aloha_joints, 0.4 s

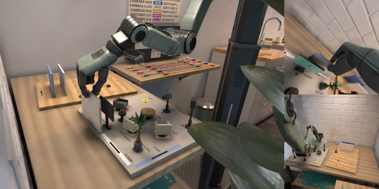R joints -68 26 81 -27 -71 16, 413 589 130, 26 -11 -96, 66 74 9, 0, tips 20 46 148, 22 66 150, 8 54 76, -14 51 67. Torso joints 763. Base. Camera 60 1111 397, 27 -88 -40, -95 -32 5
[-1.184, 0.455, 1.417, -0.463, -1.238, 0.272, 0.00, 0.020, 0.046, 0.148, 0.022, 0.066, 0.150, 0.008, 0.054, 0.076, -0.014, 0.051, 0.067, 0.763, 0.000, 0.000, 0.000]

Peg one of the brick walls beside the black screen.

[-1.183, 0.452, 1.393, -0.465, -1.216, 0.282, 0.00, 0.023, 0.062, 0.142, 0.025, 0.049, 0.144, 0.008, 0.054, 0.075, -0.014, 0.052, 0.067, 0.763, 0.000, 0.000, 0.000]
